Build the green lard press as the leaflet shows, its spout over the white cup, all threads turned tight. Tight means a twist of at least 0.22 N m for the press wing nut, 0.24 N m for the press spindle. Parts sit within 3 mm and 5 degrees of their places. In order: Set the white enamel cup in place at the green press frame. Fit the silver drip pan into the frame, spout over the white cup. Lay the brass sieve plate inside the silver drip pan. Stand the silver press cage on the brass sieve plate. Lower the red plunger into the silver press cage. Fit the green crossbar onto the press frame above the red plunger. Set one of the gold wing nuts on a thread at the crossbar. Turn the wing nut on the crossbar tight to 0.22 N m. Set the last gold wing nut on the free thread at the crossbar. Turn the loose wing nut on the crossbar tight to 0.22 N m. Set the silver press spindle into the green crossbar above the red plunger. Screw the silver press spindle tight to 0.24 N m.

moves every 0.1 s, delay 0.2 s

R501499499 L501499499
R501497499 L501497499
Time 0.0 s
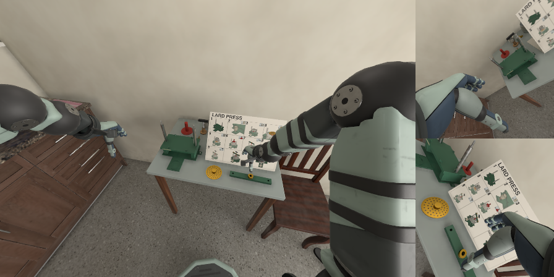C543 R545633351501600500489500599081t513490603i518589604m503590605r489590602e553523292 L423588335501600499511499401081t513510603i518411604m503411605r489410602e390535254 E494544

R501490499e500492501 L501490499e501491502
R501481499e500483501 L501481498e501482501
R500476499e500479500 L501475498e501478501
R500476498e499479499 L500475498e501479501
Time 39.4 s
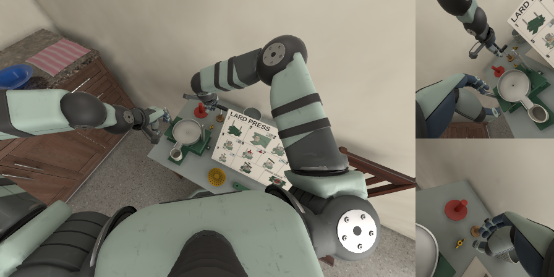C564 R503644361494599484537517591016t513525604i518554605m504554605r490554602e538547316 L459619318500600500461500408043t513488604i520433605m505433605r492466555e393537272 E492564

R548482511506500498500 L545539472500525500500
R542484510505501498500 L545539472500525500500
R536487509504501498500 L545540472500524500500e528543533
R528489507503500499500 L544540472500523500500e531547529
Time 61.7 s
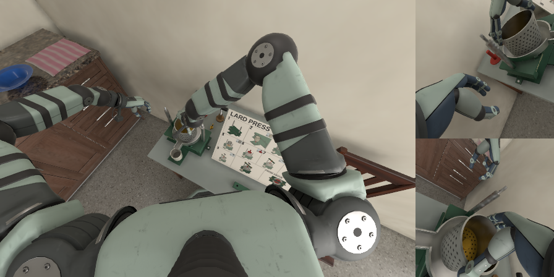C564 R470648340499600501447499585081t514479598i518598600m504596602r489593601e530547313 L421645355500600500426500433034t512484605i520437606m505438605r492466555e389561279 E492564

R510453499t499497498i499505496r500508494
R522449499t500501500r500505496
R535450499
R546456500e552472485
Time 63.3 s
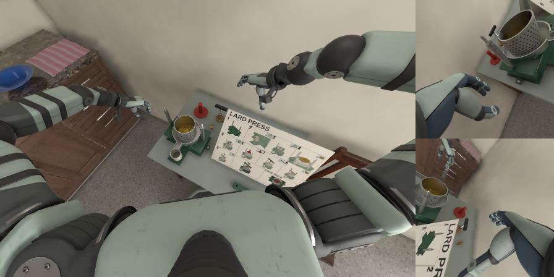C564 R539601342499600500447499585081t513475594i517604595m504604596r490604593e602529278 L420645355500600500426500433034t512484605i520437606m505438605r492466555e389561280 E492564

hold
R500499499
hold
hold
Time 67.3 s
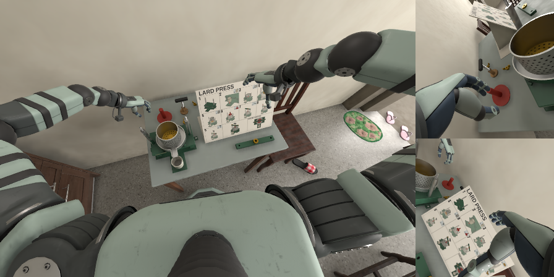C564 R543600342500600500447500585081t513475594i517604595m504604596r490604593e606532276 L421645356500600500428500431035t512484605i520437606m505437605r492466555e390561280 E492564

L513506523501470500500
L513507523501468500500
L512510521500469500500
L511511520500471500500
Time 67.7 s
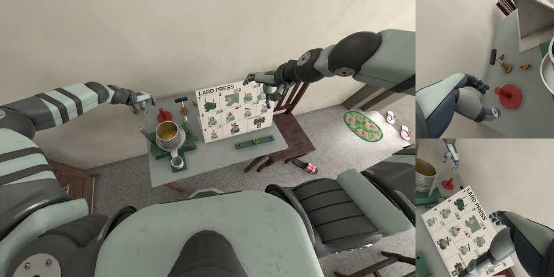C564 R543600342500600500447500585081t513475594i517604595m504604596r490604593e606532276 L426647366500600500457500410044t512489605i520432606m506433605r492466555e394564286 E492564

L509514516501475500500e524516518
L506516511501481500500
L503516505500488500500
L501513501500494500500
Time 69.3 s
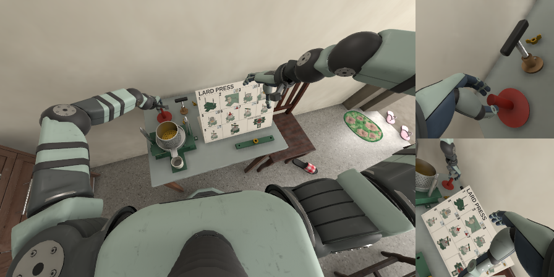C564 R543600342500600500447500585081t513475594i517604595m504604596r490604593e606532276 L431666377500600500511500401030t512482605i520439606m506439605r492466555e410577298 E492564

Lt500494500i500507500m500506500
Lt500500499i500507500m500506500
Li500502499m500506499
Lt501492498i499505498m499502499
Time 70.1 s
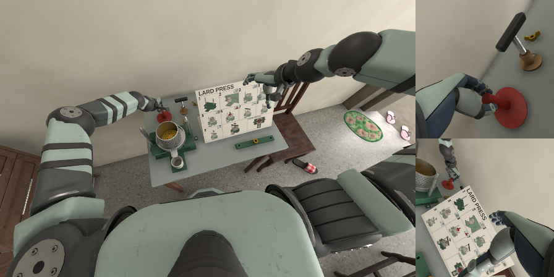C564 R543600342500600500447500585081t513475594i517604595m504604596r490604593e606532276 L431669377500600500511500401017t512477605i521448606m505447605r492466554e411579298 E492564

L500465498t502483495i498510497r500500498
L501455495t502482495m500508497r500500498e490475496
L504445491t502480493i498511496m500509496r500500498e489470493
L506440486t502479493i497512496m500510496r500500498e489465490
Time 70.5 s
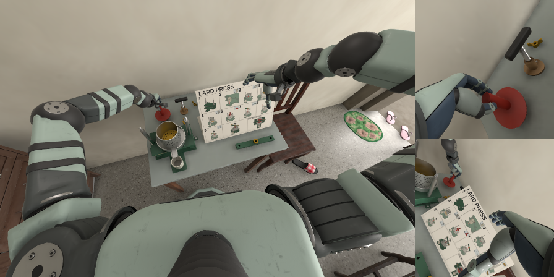C564 R543600342500600500447500585081t513475594i517604595m504604596r490604593e606532275 L431658376500600501511501401017t512476605i521448606m505446605r492466552e409573297 E492564

L509441478r500500498e489466488
L513445471t503479493r500500498
L517455462r500499498
L521462454
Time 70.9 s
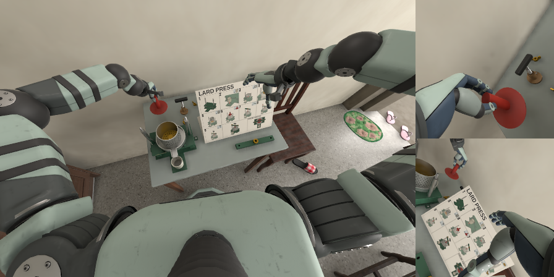C564 R543600342500600500447500585081t513475594i517604595m504604596r490604593e606532276 L435634370500600501511501401016t512476605i521448606m506446605r492466550e403559292 E492564

L523474448
L524483447
L522490450499501500500r500499499e501488494
L520497456e504492499
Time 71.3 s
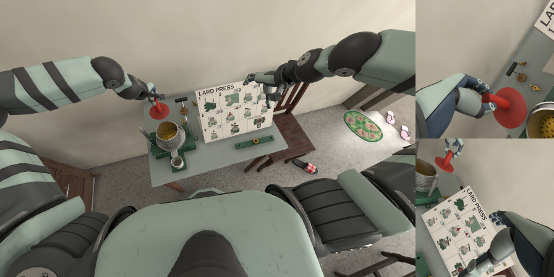C564 R543600342500600500447500585081t513475594i517604595m504604596r490604593e606532276 L444620350500600501511501401016t512476605i520448606m506446605r492465548e399547285 E492564

L515506467
L511512477500500500500e510496506
L506514487e509498506
L502512494e506500505
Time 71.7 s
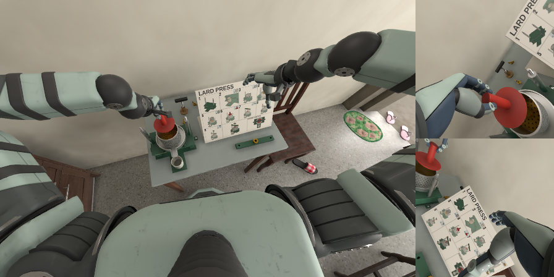C564 R543600342500600500447500585081t513475594i517604595m504604596r490604593e606532276 L451619335500600501510501401016t512476605i520448606m506446605r492464547e400543284 E492564

L500508498e503501503
hold
L499500499
hold
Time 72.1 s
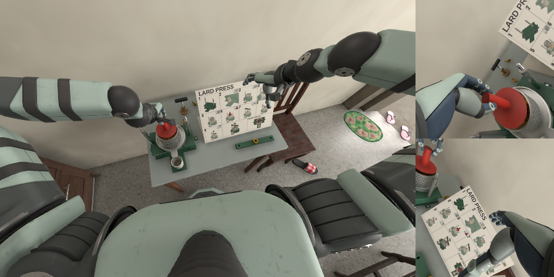C564 R543600342500600500447500585081t513475594i517604595m504604596r490604593e606532276 L452625332500600500510500401016t512476605i520448606m506446605r492464547e402542286 E492564

hold
L499500498
L499502498501500499500t504479493
L499503497
L498504497501500499500
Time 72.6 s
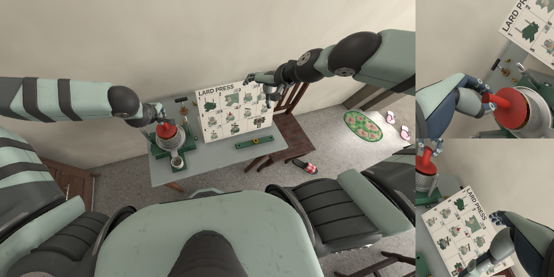C564 R543600342500600500447500585081t513475594i517604595m504604596r490604593e606532276 L452625332500600501510501401016t512476605i520448606m506446605r492464547e402542286 E492564

L499505498
L500505499
L500504499
L500504499
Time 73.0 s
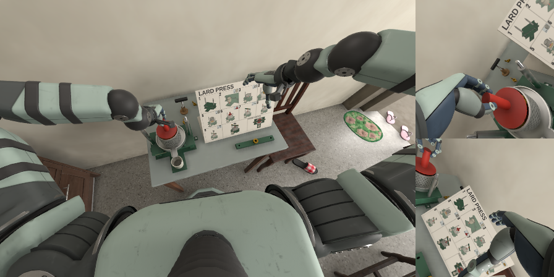C564 R543600342500600500447500585081t513475594i517604595m504604596r490604593e606532276 L452627331501600502510502401016t512476605i520448606m506447605r492464547e401544286 E492564

L500504499
L500504498
L499505498
L499505499
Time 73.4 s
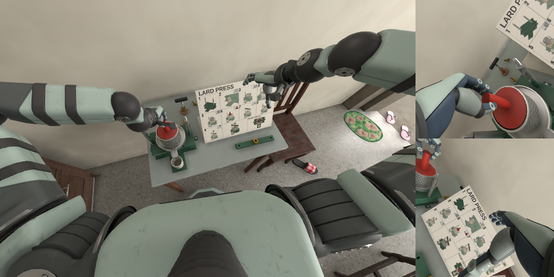C564 R543600342500600500447500585081t513475594i517604595m504604596r490604593e606532276 L452629331501600502510502401016t513476605i520448606m506447605r492464547e401545286 E492564

L500504499
L500504499
L500504498
L499504498
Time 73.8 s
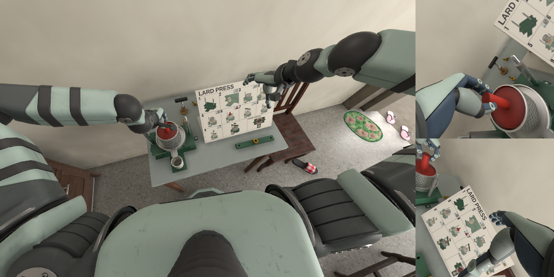C564 R543600342500600500447500585081t513475594i517604595m504604596r490604593e606532276 L452632331501600502510502401016t513476605i520448606m506447605r492464547e402547287 E492564

L499504499
L499504499
L500504499
L500505499
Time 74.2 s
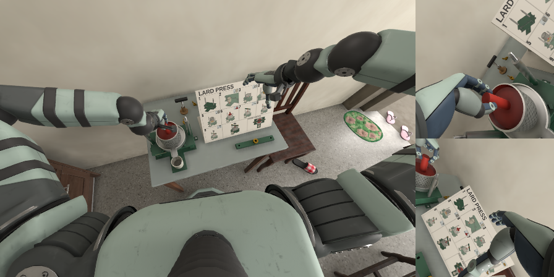C564 R543600342500600500447500585081t513475594i517604595m504604596r490604593e606532276 L452634331501600502510502401016t513476605i520448606m506447605r492464547e402548288 E492564

L500505499
L500504498
L500504498
L500504499
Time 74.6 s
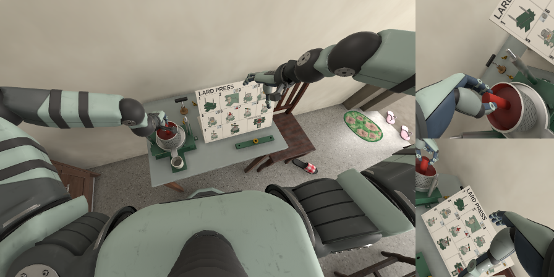C564 R543600342500600500447500585081t513475594i517604595m504604596r490604593e606532276 L452636331501600502510502401016t513476605i520448606m506447605r492464547e402550289 E492564

L500504499
L500505499
L500505499
L500504499
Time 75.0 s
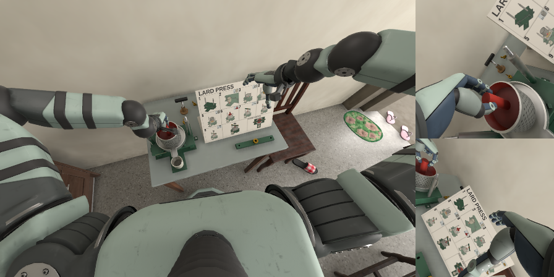C564 R543600342500600500447500585081t513475594i517604595m504604596r490604593e606532276 L452639331501600502510502401016t513476605i520448606m506447605r492464547e402551290 E492564

L499504498
L499504498
L500504499e498508501
L500504499
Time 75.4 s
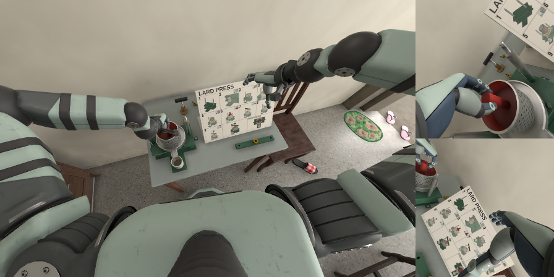C564 R543600342500600500447500585081t513475594i517604595m504604596r490604593e606532276 L452641331501600502510502401016t513476605i520448606m506447605r492464547e402553290 E492564

L500504499
L499503498
L500501498
L500499499
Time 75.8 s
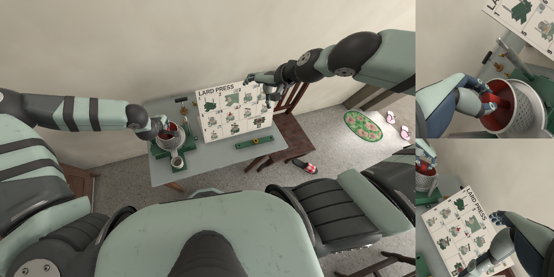C564 R543600342500600500447500585081t513475594i517604595m504604596r490604593e606532276 L452643331501600502510502401016t513476605i520448606m506447605r492464547e402556291 E492564

hold
hold
hold
hold
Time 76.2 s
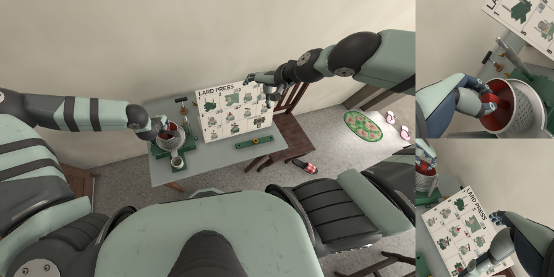C564 R543600342500600500447500585081t513475594i517604595m504604596r490604593e606532276 L452644331501600502510502401016t513476605i520448606m506447605r492464547e402556291 E492564

hold
Ri500499500
Rt500502502i501497503m500499501r500496502
Rt500507505i502492506m501495504r500470506
Rt500511507i502489507m501490507r501439490
Rt499512507i502488507m502488508r501438469
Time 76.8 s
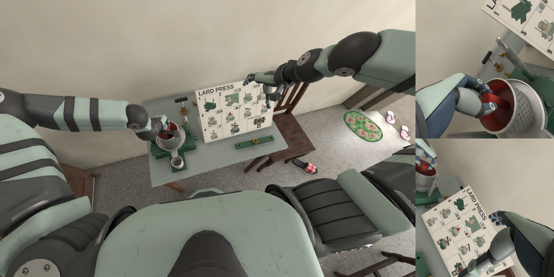C564 R543600342500600500447500585081t513475595i517603595m504604596r490604593e606532276 L452644331501600502510502401016t513476605i520448606m506447605r492464547e402556291 E492564

Rt501509505m501490506r501459458
hold
Rt500502501
Rr501500496
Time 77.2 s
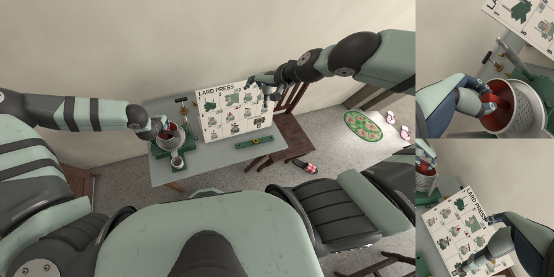C564 R543600342500600500447500585081t513488603i520591604m505591605r491535563e606532276 L452644331501600502510502401016t513476605i520448606m506447605r492464547e402556291 E492564

R501503498t499503501i500497501m500497500 Lt502487497i498507498m500506498
R505511497500501500500t499506501i500494501m500494500 L500500498t500498500i500501500m500501500
R510522495500502500500t500509501i500491501m500491500 Lt500501500i500499500m500499500
R516533493500503500500t500511501i500490501m500489500
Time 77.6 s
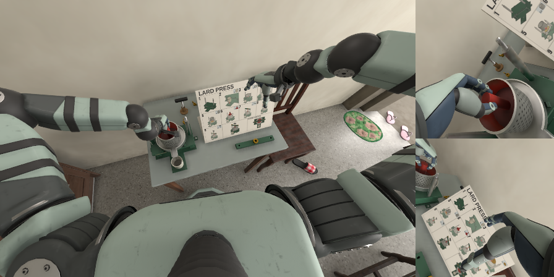C564 R543600342500600500447500585081t513489603i520589604m505589606r492534556e606532276 L452644331501600502510502401017t513476605i520448606m506447605r492464547e402556291 E492564

R521543492500505500500t500511500i500490500m500489500 L500496499t500501500i500499500m500499500
R524552491500507500500t500505501i500499500m500499500 L500486499m500499500
R524556490500508500500t500515500i499493500m500494499r500500498 L498478500500502500500t500504500i500496500m500496500
R523558490500509500500t500501500i500500499m500498500r500500499 L494475503500506500500t500507499i499491499m500493499r500501503
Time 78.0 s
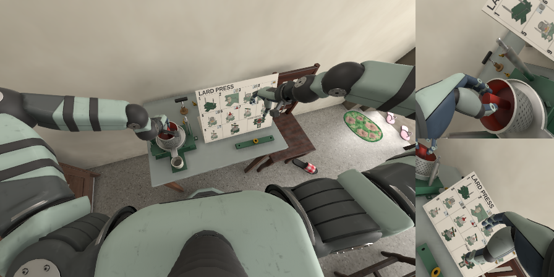C564 R551617340500600500452500588060t513503605i520576606m505576605r492534556e612541276 L452643331501600502510502401021t512479605i521446606m506445606r492464547e402555291 E492564

R520558491501509500500t500500499i500497500m500495500r500499500 L488479509500510500500r500501504
R518559492501509500500t500498499i500501500m500499500r500500501 L479488517499515500500t500503500m500496500r500501504
R515557494500508500500t501517498i500492500m500492499r500500499 L472499523499519500500r500501505
R512554495500507500500t500499500i500500499m500499500r500500501 L466507525499524501500r500501504
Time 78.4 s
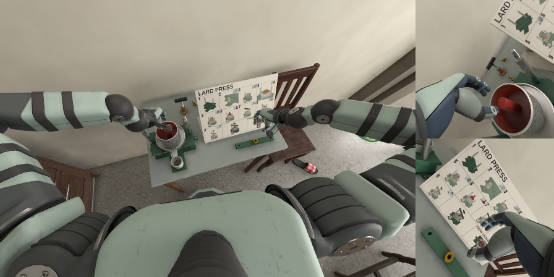C564 R561643336500600500464500593054t513507605i520574605m505573605r492534555e617557275 L448633335501600501499501400034t512485604i520438605m506438605r492465550e395551284 E492564

R508548496500505500500t500498500i500498500m500499500 L462511523500528501500r500501504
R504540497500504500500r500500501 L461512514500529501500
R502531498501503500500m500501500 L461512503500528501500e487514484
R501522498 L460512493501527500500
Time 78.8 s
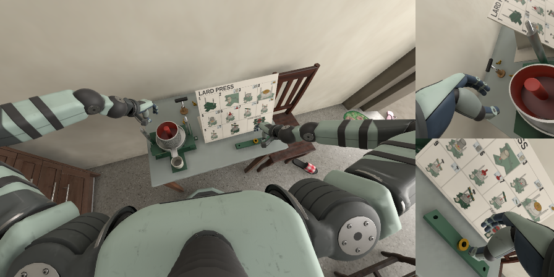C564 R566664335500600500473500596047t513511605i520571605m505570605r492534556e616565282 L436636344501600500468500405035t512485605i520437605m506437605r492466554e385557273 E492564

R500512498 L461511486501525500500
R500505499 L465510484500521501500
R500502499 L471508485500516501500
L478507488500510501500
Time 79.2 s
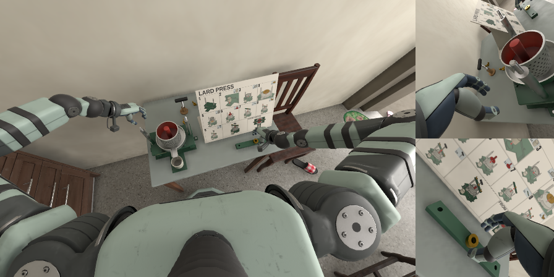C564 R567674334500600500475500597050t513508604i520571606m505571605r492534556e612570289 L417642342501600500431501427035t512485605i520437605m506437605r492466556e380562266 E492564

L486504492500506500500
L494501496
hold
hold
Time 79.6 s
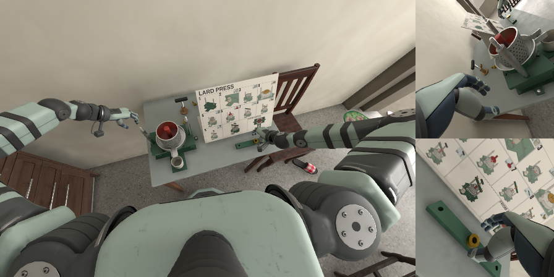C564 R567675334500600500475500597050t513508604i520571606m505571605r492534556e612570289 L408644338500600501422501438035t512485605i520437605m506437605r492466556e379562264 E492564

R501505499t500502500m500499500
R502510499499500500500t500505500i500496500m500496500
R501514499m500495500
R500515499t500505500i500496500m500495500
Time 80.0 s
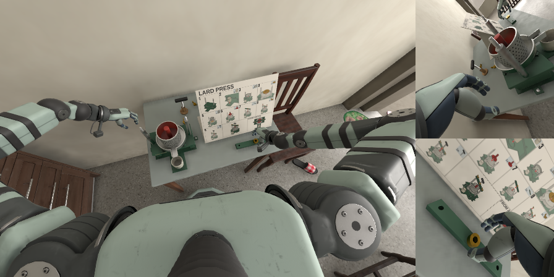C564 R567676334500600500475500597049t513509604i520571606m505570605r492534556e612570290 L408644338500600500422501438035t512485605i520437605m506437605r492466556e378563264 E492564

R500514498t500504500i500495500m500495500
R500510499t500504500i500495500m500495500
R500506499t500504500i500495500m500495500
Rt500504500i500494500m500495500
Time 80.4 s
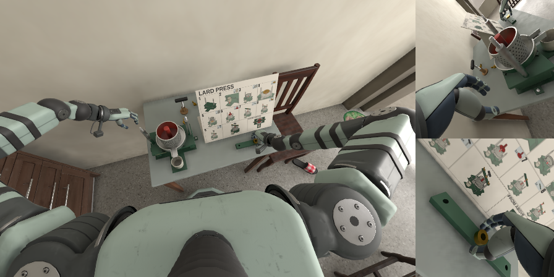C564 R567683334500600499475501597038t513514604i520565606m505564605r492534556e609574293 L408644338500600500422500438035t512485605i520437605m506437605r492466556e379562263 E492564

Rt500504500i500494500m500495500
R501500499t500504500i500494500m500495500
Rt500499500i500494500m500495500
Rt500506499i500496499m500498499
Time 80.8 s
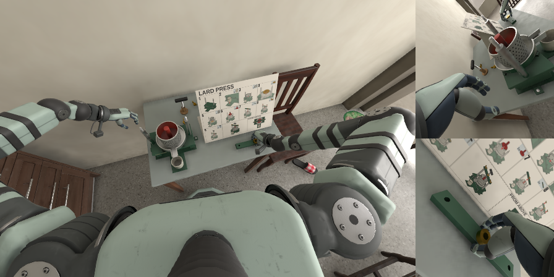C564 R567684334500600499475501597028t513518605i520558606m505558605r492534556e608575295 L408644338500600500422500438035t512485605i520437605m506437605r492466556e378562264 E492564

Rt501518495i499491497m500493497r500500498
Rt503530490i498487495m500489495
Rt503531489i498485495m500487495r500500497
R500499499t503531488i498484494m499486494
Rr500500498
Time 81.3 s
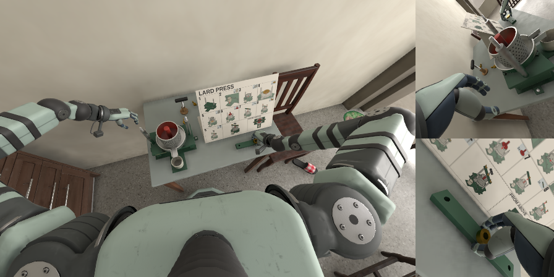C564 R567684334500600499475501597024t513520604i520557605m506557605r492534554e608575294 L408644338500600500422500438035t512485605i520437605m506437605r492466556e379562264 E492564

Rr500500498
Ri498484495r500500498
hold
Rr500500498
hold
R500499500
Rr500501498
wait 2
R500490500
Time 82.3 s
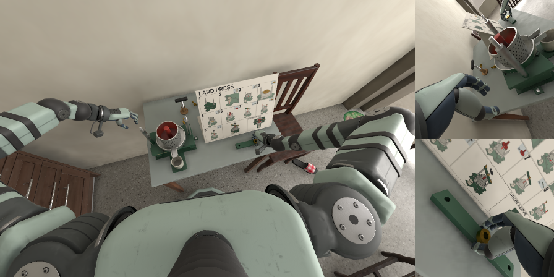C564 R567684334500600499475501597024t513520604i520557605m505557605r492534549e608575295 L408644338500600500422500438035t512485605i520437605m506437605r492466556e379562264 E492564

R498479499r500501499e510489488
R490464497
R482452493
R469449490
